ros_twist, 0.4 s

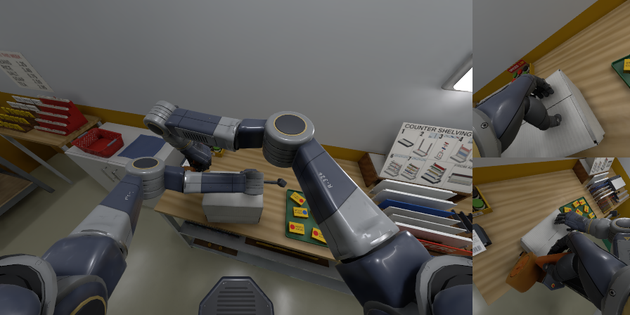R 492 153 369, 1 33 -94, 22 -92 -32, 15, tips 18 33 124, 19 64 125, 5 62 126, -12 50 117, -17 32 81. L 498 -70 208, 1 -1 -100, -100 3 -1, 50, tips 14 -16 124, 21 -81 126, 4 -82 125, -12 -85 122, -28 -87 109. Base. Head 0 47. Camera 112 2 826, 67 0 -74, 0 -100 0

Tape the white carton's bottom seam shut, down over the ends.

right_twist: {linear: {x: -0.031, y: 0.023, z: -0.019}, angular: {x: -0.08, y: 0.07, z: -0.02}}
right_gripper: {position: 0.001}
right_thumb: {thumb_x: 0.000, thumb_y: 0.000, thumb_z: 0.000}
right_index: {index_x: 0.000, index_y: 0.000, index_z: 0.000}
right_middle: {middle_x: 0.000, middle_y: 0.000, middle_z: 0.000}
right_ring: {ring_x: 0.000, ring_y: 0.000, ring_z: 0.000}
right_little: {little_x: 0.000, little_y: 0.000, little_z: 0.000}
left_twist: {linear: {x: 0.001, y: 0.001, z: 0.000}, angular: {x: 0.00, y: 0.00, z: 0.00}}
left_gripper: {position: 0.058}
left_thumb: {thumb_x: -0.001, thumb_y: 0.003, thumb_z: 0.000}
left_index: {index_x: 0.000, index_y: 0.000, index_z: 0.000}
left_middle: {middle_x: 0.000, middle_y: 0.000, middle_z: 0.000}
left_ring: {ring_x: 0.000, ring_y: 0.000, ring_z: 0.000}
left_little: {little_x: 0.000, little_y: 0.000, little_z: 0.000}
cmd_vel: {linear: {x: 0.000, y: 0.000}, angular: {z: 0.000}}
head: {pan: 0.00, tilt: 0.00}
